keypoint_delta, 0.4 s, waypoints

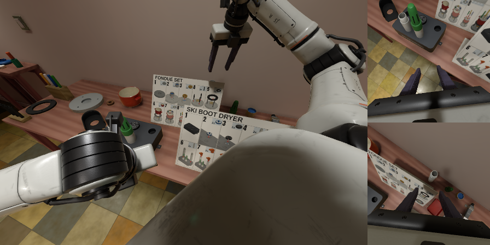R 158 219 570, -3 94 34, 99 -3 16, 68. L -147 375 176, -15 91 39, 93 0 37, 54. Base. Head -42 45. Camera 547, 0 71 71, 100 0 0

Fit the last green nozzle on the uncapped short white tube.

R606561559533501526531499460 L500500500 B500500500 E500500
